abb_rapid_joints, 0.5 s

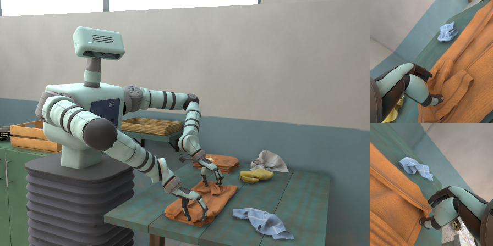R joints 83 43 -103 103 38 -77 134, 547 -101 827, 25 0 -97, 97 1 25, 38, tips 13 14 104, 18 64 105, 3 64 105. L joints 73 68 -97 119 32 -65 118, 490 216 833, 15 -1 -99, -99 6 -15, 37, tips 13 -14 104, 17 -64 106, 3 -64 105. Torso joints 245. Base. Camera 944 -1110 1324, -40 90 -16, 91 41 3
T_ROB_R: MoveAbsJ [83.1,42.9,-102.9,103.2,38.1,-77.1,133.9], vmax, fine, tool0;
T_ROB_R: g_MoveTo 37.6;
T_ROB_R: Set_thumb [12.5,14.2,104.3];
T_ROB_R: Set_index [18.0,64.3,105.4];
T_ROB_R: Set_middle [3.2,64.4,105.2];
T_ROB_L: MoveAbsJ [73.4,67.7,-97.1,119.3,31.8,-64.9,118.5], vmax, fine, tool0;
T_ROB_L: g_MoveTo 37.0;
T_ROB_L: Set_thumb [12.7,-14.4,104.3];
T_ROB_L: Set_index [17.5,-63.9,105.6];
T_ROB_L: Set_middle [3.4,-64.2,105.2];
Set_torso [244.8];
Set_base [0.0,0.0,0.0];

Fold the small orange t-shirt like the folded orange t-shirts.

T_ROB_R: MoveAbsJ [89.3,47.0,-105.4,107.9,48.8,-67.0,122.2], vmax, fine, tool0;
T_ROB_R: g_MoveTo 37.4;
T_ROB_R: Set_thumb [12.7,14.2,104.4];
T_ROB_R: Set_index [17.6,64.7,105.5];
T_ROB_L: MoveAbsJ [77.6,66.4,-98.8,123.5,45.9,-71.3,119.2], vmax, fine, tool0;
T_ROB_L: Set_thumb [12.8,-14.4,104.3];
T_ROB_L: Set_index [17.9,-64.2,104.7];
T_ROB_L: Set_middle [3.4,-64.3,105.3];
Set_torso [246.3];
Set_base [0.1,0.0,0.0];
